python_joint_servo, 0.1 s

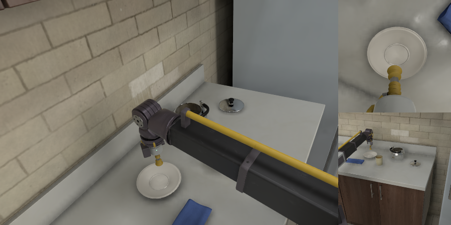R joints 50 96 147 166 0 -96 -57, 559 -602 986, 0 0 -100, -13 99 0, 40. Torso joints 593. Camera 535 -63 1540, -5 -82 -57, -98 16 -14
arm.servo_j([0.868, 1.680, 0.147, 0.166, -0.003, -1.677, -0.997])
arm.gripper.move(0.040)
torso.move(0.593)

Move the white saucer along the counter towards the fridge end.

arm.servo_j([0.854, 1.644, 0.148, 0.167, -0.003, -1.642, -1.000])
